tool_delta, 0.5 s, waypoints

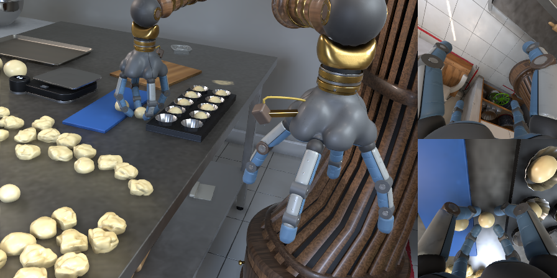R -146 521 1272, 0 100 0, 46 0 -89, 49, tips 0 -34 178, 34 0 178, 0 35 178, -35 0 179. L 200 378 626, 0 100 0, -87 0 50, 195, tips 0 110 179, 110 0 179, 0 -110 179, -110 0 179. Base. Camera 543, 4 42 90, 100 -9 0

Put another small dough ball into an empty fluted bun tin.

R500500500500500500487t500506500i495500500m500495500r506500500 L500500500 B500500500
